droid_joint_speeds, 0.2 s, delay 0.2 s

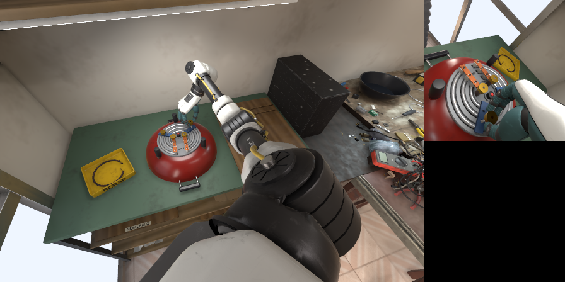R joints 39 39 60 68 -101 -84, 483 -454 155, 0 -1 -100, 30 95 0, 16, tips 15 29 124, 24 60 126, 6 62 125, -10 42 56, -22 41 51. Torso joints 455. Base. Head -51 51. Camera 40 -65 732, 40 -49 -78, -78 -63 0

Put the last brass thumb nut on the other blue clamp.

[0.00, 0.00, 0.00, 0.00, 0.00, 0.00, 0.98, 0.005, -0.003, -0.001, 0.000, 0.000, 0.000, 0.000, -0.004, -0.005, 0.000, 0.000, 0.000, 0.000, 0.000, 0.000, 0.000, 0.000, 0.000, 0.00, 0.00, 0.00]
